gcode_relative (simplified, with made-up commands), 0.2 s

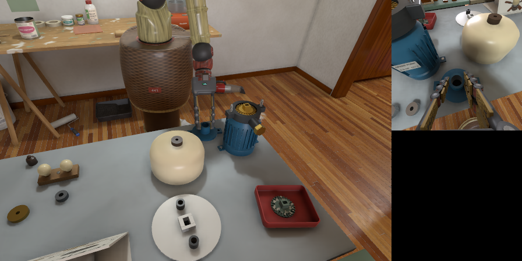R 465 222 40, 64 4 -77, 6 -100 0, 39. Base. Camera 1147 142 583, -76 5 -64, 4 100 3

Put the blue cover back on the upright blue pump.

G91 G1 X0.4 Y-0.2 Z8.1 A0.0 B0.0 C0.0 S30.0
